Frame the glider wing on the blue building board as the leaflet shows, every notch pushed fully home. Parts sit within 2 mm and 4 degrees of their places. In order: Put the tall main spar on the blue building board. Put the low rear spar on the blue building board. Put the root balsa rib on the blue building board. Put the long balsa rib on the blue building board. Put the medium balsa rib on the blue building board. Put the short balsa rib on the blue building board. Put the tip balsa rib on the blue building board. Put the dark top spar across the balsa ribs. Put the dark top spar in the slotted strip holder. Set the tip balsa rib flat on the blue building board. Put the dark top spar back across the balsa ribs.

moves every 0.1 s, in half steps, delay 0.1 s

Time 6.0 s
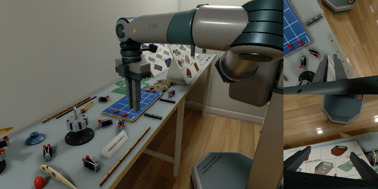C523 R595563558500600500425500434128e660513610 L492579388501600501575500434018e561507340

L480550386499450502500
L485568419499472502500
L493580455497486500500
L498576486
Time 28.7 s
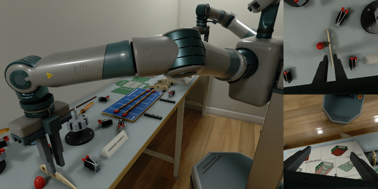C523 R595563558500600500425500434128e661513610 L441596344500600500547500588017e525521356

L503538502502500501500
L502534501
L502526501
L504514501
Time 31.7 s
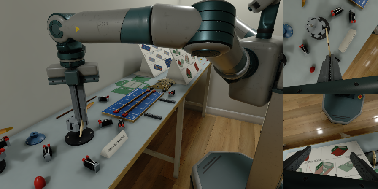C523 R595563558500600500425500434128e661513610 L455573374500600500600500504003e537507352

L531494586501580498500
L529500584500580500500
L528504586500582500500
L528510586500582500500
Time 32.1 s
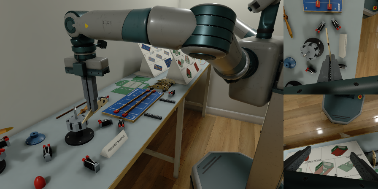C523 R595563558500600500425500434128e661513610 L460573389500600499590500457003e536510352

L525512586503580500500
L525514586503580500500
L525516586501580498500
L527518585500582500500
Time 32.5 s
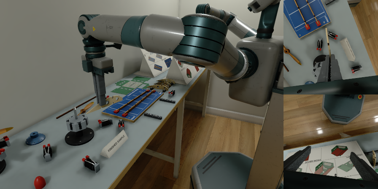C523 R595563558500600500425500434128e661513610 L463575404500600500559500420003e531515353

L525520584500580500500
L525522584500580500500
L525522584501580498500
L523524582500582500500
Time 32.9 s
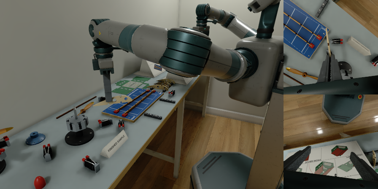C523 R595563558500600500425500434128e661513610 L467579418500600499515499401003e524522356

L523528582502580501500
L523532582502574501500
L524536585501568498500
L521544578501556498500
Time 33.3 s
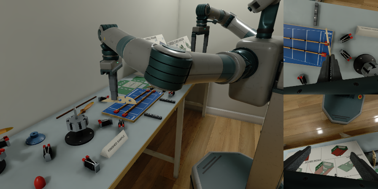C523 R595563558500600500425500434128e661513610 L471585433500600500470500405003e514534362

L520554567500540500500e439644555
L514554545500522500500e463600537
L509544524
L507526508
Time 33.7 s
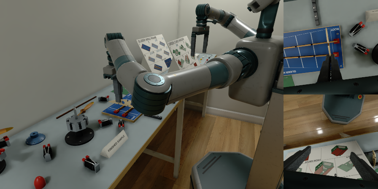C523 R595563558500600500425500434128e660513610 L473594442500600500452500412003e507552369

L504512501
L503502500502500501500
hold
hold
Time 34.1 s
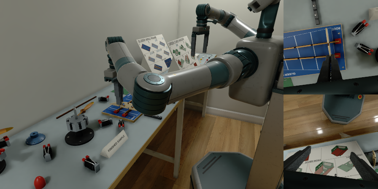C523 R595563558500600500425500434128e661513610 L473596443500600500452500412003e508550368

hold
L504500498
L502504497
L501508498
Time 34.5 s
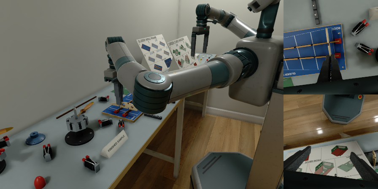C523 R595563558500600500425500434128e661513610 L473596443500600500452500412003e508549368

L503508500
L503510500
L503510500
L504512498
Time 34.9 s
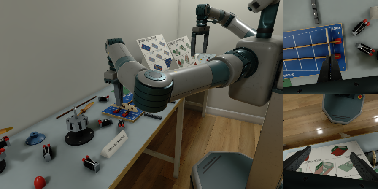C523 R595563558500600500425500434128e661513610 L473598443500600500452500412003e508548367

L503510500
L503510500
L503510500
L503510500
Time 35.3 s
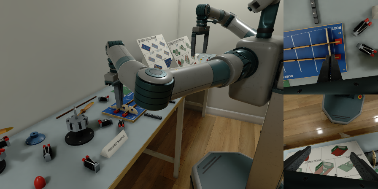C523 R595563558500600500425500434128e661513610 L473600443500600500452500412003e509546367

L504508498
L503506500
hold
hold
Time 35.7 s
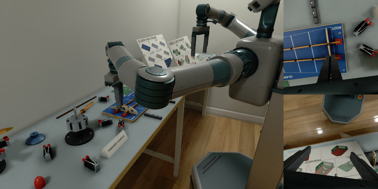C523 R595563558500600500425500434128e661513610 L473601443500600500452500412003e509545366

L503504500
L503502500499500502515
L503500500
hold
hold
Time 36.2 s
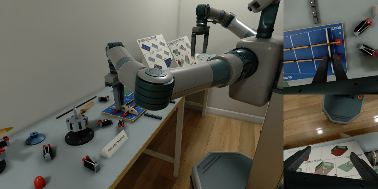C523 R595563558500600500425500434128e660513610 L473601443500600500452500412018e509546367

L504494498
L502480497
L504462501
L512446511
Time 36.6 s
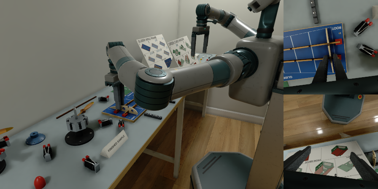C523 R595563558500600500425500434128e661513610 L473600442500600500452500412018e509546367

L522442524e461588559
L533456540e462564561
L542470551e465530556
L547480557e469506552
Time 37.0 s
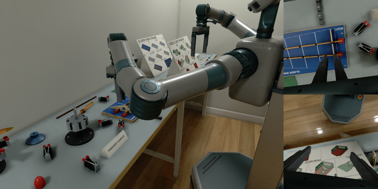C523 R595563558500600500425500434128e661513610 L475592446500600500453500412018e504557373

L554486568e469498552
L563490582e464498565
L574496595e459500582
L581498603e458502593
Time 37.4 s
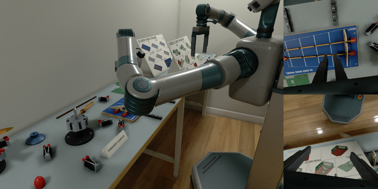C523 R595563558500600500425500434128e660513610 L484589457499600500453499412018e499558382

L581498605e459502599
L583500607e462492604
L583502607e466478602
L583500607e471460606
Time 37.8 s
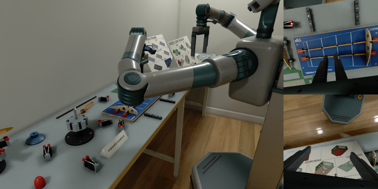C523 R595563558500600500425500434128e660513610 L497589475499600499453499412018e492558399

Re500502500 L584500605e477450605
L584502605e483442607
L581506603e489446609
L579510599e494464612
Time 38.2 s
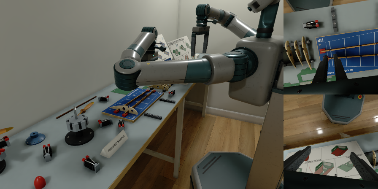C523 R595563558500600500425500434128e660513610 L513590496499600499453499412018e487547423

L567514585e498470596
L551518563e500480567
L530516537
L515510516
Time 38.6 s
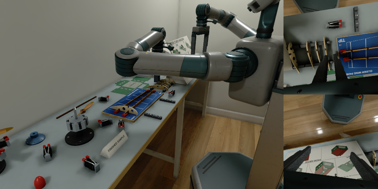C523 R595563559500600500425500434128e660512610 L522592509499600499452499412018e486543435

hold
L502500501501500498500
hold
L501498498
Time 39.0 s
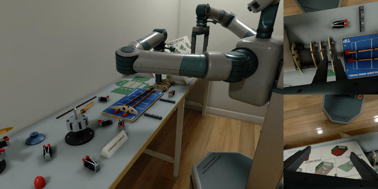C523 R595563558500600500425500434128e661513610 L524594511500600500452499412018e486543437

L501504498
L501516498
L501528498501500498500
L500538500
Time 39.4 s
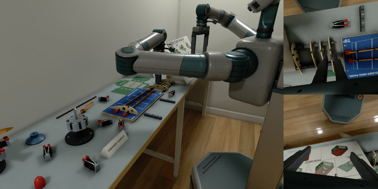C523 R595563558500600500425500434128e661513610 L524595511500600500452500412018e486543437

L500538500
L501532498
L503520500
L503510500
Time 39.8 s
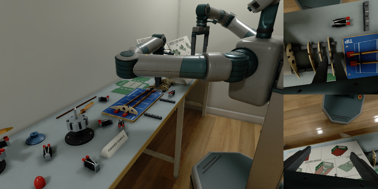C523 R595563558500600500425500434128e661513610 L524602511501600500453500412018e486547436

hold
hold
L501498498502500501482
hold
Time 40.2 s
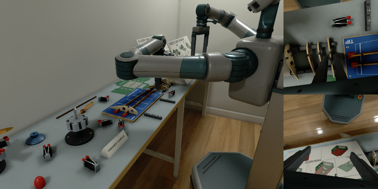C523 R595563558500600500425500434128e661513610 L524603511501600500452501412018e486548436

hold
hold
L503492500
L503480500
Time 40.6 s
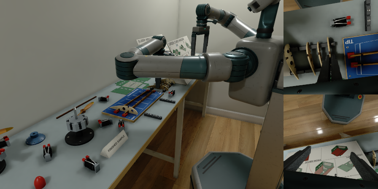C523 R595563558500600500425500434128e661513610 L524603511501600501452501412003e486548436

L498462493
L488444479
L472440454
L453446425
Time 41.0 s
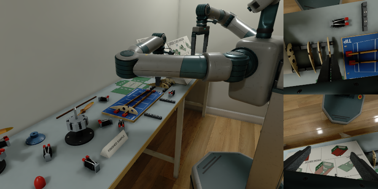C523 R595563559500600500425500434128e661513610 L523597509500600501452501412003e486544432

L439462402
L429476387
L426486385497500500500
L426492385
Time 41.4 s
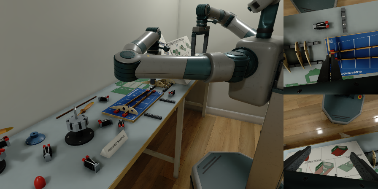C523 R595563558500600500425500434128e661513610 L512590493501600501452502412003e489544410

L428496386
L426498385
L426502385
L426506385
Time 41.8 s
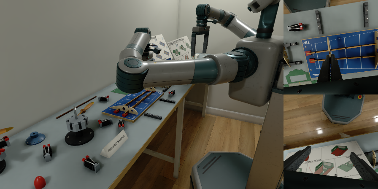C523 R595563558500600500425500434128e661513610 L500590476501600501452501412003e493546394

L433512395
L444522411
L461530436
L479532464
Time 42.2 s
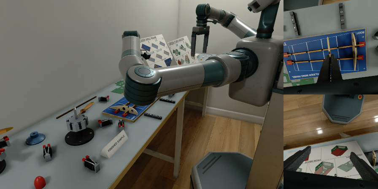C523 R595563558500600500425500434128e661513610 L489592457501600501452501412003e502548377

L492526487
hold
hold
hold
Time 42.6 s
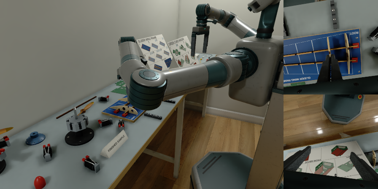C523 R595563558500600500425500434128e661513610 L485597453501600500452500412003e504549372

hold
L503500500
L503502500500500503500
L503506500
L503508500
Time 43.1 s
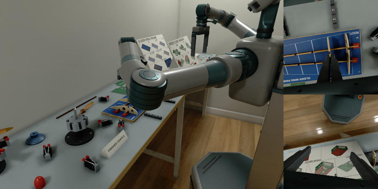C523 R595563558500600500425500434128e661513610 L485598453500600500452500412003e505549372

L503508500
L502510501
L502510501
L503510500
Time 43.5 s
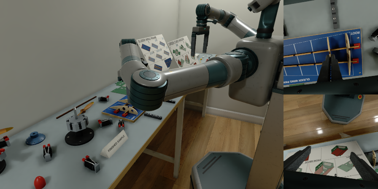C523 R595563558500600500425500434128e661513610 L485600453500600500452500412003e505549372

L503510500
L503510500
L503510500
L503508500
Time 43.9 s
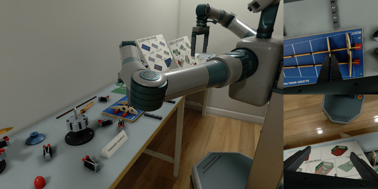C523 R595563558500600500425500434128e661513610 L485602453499600500452500412003e505549371

L503508500
hold
hold
L503502500
L503500500500500500515
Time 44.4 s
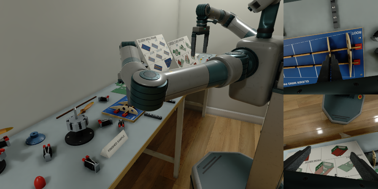C523 R595563558500600500425500434128e661513610 L485602453500600500452500412003e505549372

L503498500
hold
hold
L503492500
